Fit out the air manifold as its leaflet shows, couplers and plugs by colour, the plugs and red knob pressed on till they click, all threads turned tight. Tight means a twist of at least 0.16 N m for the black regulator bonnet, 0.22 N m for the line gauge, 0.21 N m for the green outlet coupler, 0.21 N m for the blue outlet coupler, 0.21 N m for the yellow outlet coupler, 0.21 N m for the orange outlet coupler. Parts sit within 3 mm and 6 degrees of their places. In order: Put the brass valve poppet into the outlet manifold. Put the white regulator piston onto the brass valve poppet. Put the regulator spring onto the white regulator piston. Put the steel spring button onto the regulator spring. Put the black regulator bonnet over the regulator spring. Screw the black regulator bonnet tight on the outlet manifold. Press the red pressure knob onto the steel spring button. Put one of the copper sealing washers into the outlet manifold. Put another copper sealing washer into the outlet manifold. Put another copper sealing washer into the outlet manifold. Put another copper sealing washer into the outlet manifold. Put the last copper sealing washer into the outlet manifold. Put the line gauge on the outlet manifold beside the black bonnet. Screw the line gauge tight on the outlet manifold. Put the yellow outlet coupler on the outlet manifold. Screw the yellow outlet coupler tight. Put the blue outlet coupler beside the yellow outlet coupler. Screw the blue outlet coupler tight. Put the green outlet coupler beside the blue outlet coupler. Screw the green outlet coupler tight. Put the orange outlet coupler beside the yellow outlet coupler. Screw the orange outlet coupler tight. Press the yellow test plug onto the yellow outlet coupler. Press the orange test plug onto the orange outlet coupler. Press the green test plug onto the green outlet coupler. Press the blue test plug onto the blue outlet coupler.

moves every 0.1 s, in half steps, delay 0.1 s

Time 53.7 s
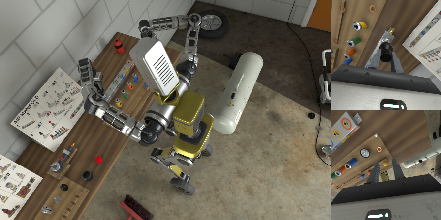C559 R441821548500600500573500568033e513774554 L362821484500600500401500515026e386759417

L500528500
L500538500
L500540500
L500536500
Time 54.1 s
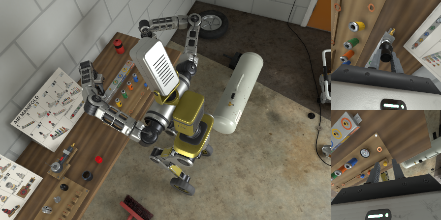C559 R441821548500600500573500568033e513774554 L363828484500600499401500515026e385763417

L500530500
L500526500
L500514500
L500504500
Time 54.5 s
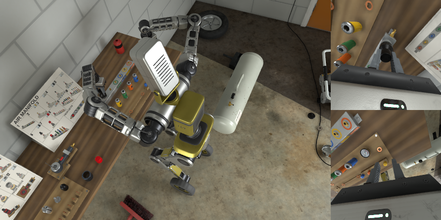C559 R441821548500600500573500568033e513774554 L362834484500600499401500515026e384765417

hold
hold
L500502500502548501500e496502498
L500502500500596500500
